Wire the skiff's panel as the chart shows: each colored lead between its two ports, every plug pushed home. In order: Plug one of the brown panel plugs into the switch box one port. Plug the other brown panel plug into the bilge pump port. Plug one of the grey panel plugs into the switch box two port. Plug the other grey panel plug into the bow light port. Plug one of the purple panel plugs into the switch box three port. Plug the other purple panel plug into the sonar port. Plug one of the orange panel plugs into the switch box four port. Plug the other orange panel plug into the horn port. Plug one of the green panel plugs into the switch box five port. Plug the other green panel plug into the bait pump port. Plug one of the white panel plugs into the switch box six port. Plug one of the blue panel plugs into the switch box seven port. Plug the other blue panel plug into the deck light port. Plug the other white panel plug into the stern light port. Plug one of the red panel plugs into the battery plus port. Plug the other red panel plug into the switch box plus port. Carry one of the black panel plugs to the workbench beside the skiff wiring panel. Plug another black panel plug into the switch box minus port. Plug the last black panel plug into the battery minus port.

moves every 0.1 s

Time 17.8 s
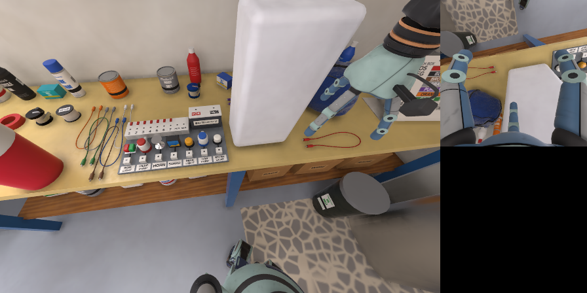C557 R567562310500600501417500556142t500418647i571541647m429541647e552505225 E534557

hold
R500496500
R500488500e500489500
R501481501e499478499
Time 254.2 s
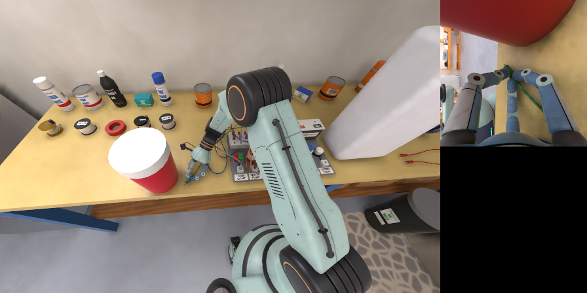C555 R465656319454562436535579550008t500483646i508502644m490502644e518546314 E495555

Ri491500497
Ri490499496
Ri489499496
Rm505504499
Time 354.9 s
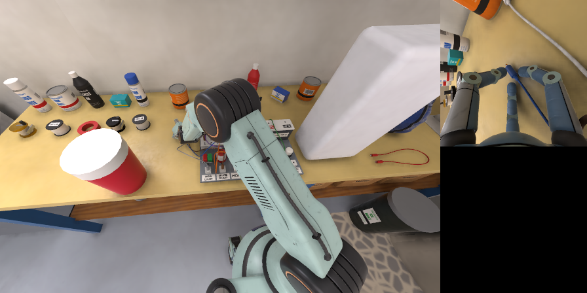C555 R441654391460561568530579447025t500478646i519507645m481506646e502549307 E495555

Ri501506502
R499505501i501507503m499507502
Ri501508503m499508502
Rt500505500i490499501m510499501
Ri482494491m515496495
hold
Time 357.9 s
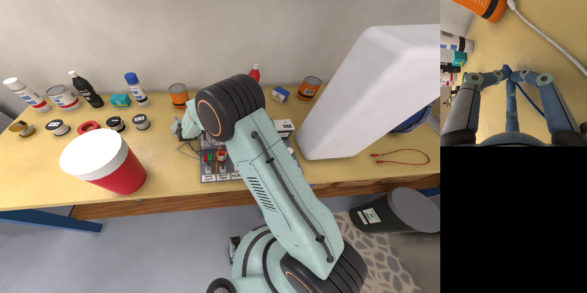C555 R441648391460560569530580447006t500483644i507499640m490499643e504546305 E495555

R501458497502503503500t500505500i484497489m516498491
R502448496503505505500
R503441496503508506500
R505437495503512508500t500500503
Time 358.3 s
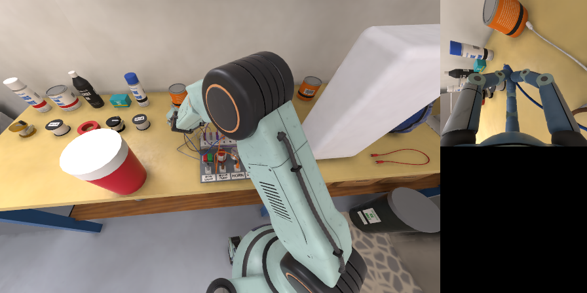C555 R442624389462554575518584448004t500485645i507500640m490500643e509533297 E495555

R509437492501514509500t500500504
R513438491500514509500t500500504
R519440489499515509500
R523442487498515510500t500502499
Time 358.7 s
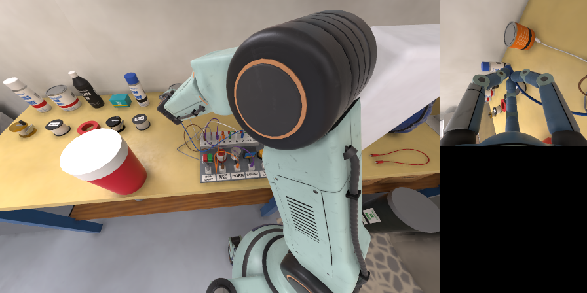C555 R449598385472550582494585447005t500484650i507500640m490500643e517520284 E495555

R528444486496515510500t500502496
R532446485494515511500
R537450484493514511500
R541455483492514511500t500502499
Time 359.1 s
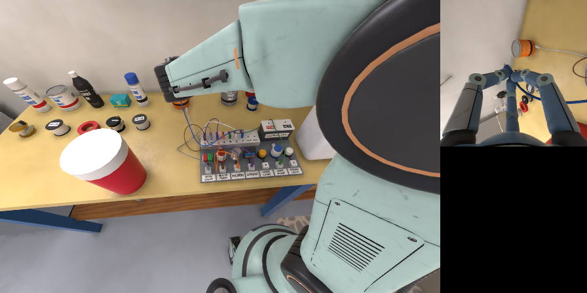C555 R464575378480553583469577444006t500484647i507500640m490500643e531510270 E495555

R547461483491515512500t500502499
R552470484489515512500t500503499
R557480484487515512500t500505498
R559489485487516512500t500506498
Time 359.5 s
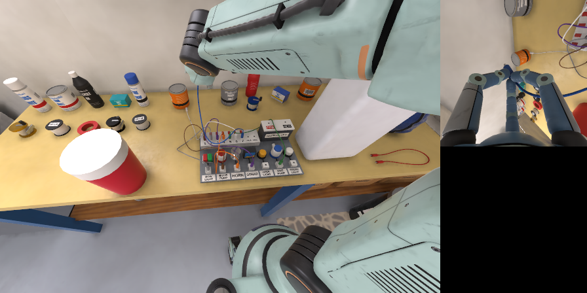C555 R487563370487563577443559442005t500484647i507500640m490500643e545505256 E495555

R561499485485517512500t500506498
R560508485484516513500
R559517484483516514500
R557524482483517514500
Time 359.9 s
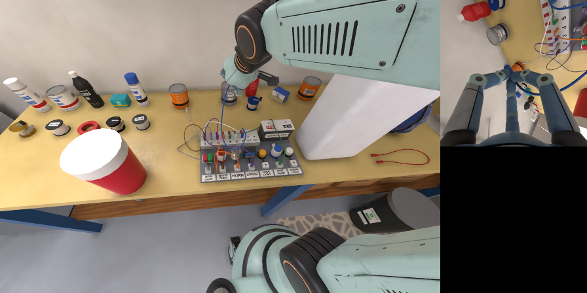C555 R513569362489577563421531448005t500485647i506500640m490500643e552503245 E495555

R552530480482517515500
R548535477482517516500
R543540475483517518500
R539544473483518519500
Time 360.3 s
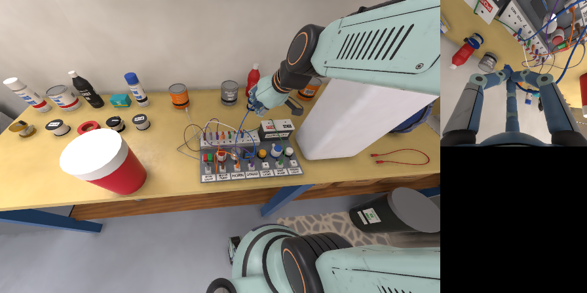C555 R533585352480586546406497466005t500485647i506500640m490500643e551503240 E495555

R534545473484519521500
R529546473485520521500
R526545474487521521500
R524545475488521521500
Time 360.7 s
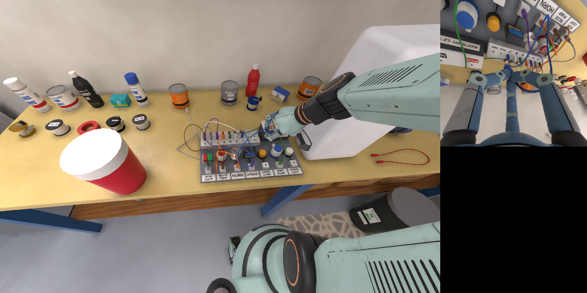C555 R545605340464586537408461499005t500485647i506500640m490500643e549503245 E495555

R521547478487520519500
R518549481486518516500
R514547486487513512500
R510543490488509509500
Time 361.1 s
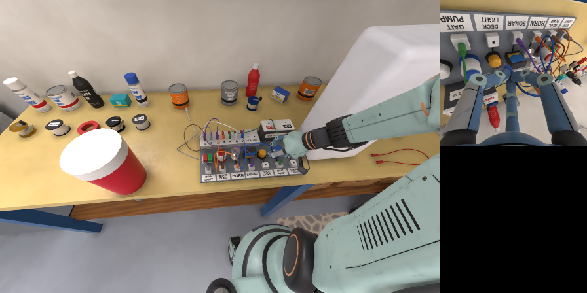C555 R552625332452582530422444528005t500485647i506500640m490500643e556506262 E495555

R506533495490505505500
R502521498493502502500
R500510499
R500503499499500500500
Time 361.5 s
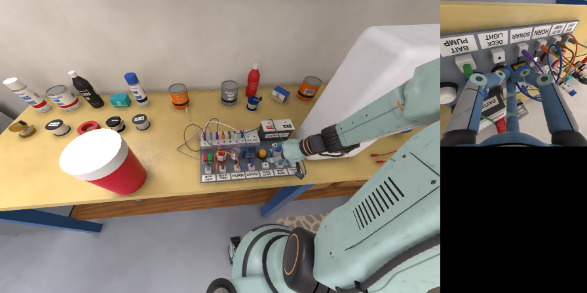C555 R553633331450583525425444535005t500485647i506500640m490500643e561509273 E495555

hold
hold
hold
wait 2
R501504499500500499500
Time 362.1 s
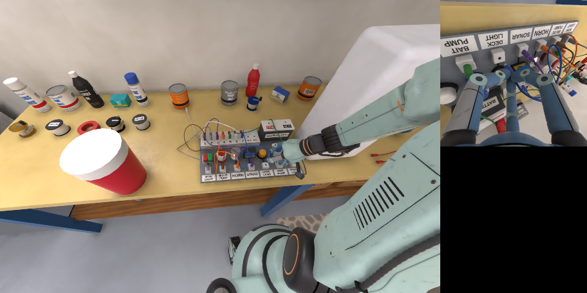C555 R553633331450583525425444535005t500485647i506500640m490500643e561509273 E495555

R502509497501500498500
R502510497501500497500
R501509497
R500507499
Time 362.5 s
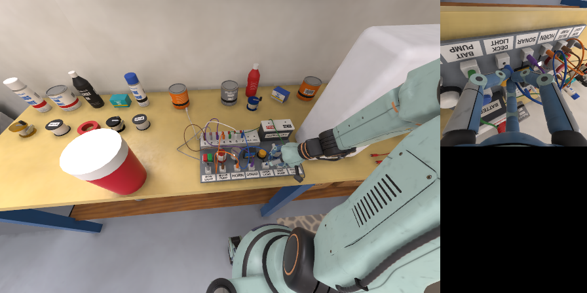C555 R554638330452584525423446535005t500485647i506500640m490500643e562510275 E495555

R500505501500500499500
R499503503
R498502502
R499503501
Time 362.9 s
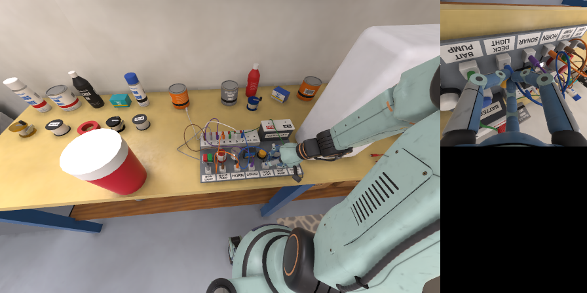C555 R554639331453585525423447535005t500485647i506500640m490500643e563510276 E495555

R500503501
R500503501
R500504500
hold
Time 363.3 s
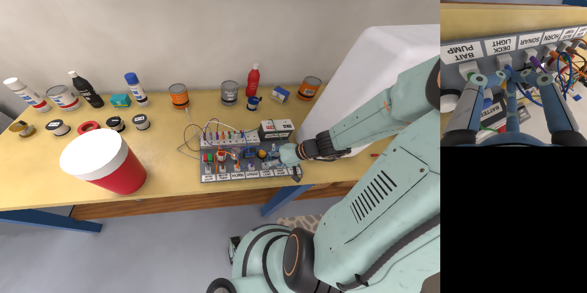C555 R554640331453585526423447535004t500486646i506501640m490501643e563511278 E495555

hold
hold
R500503499
R500505499
R500507499
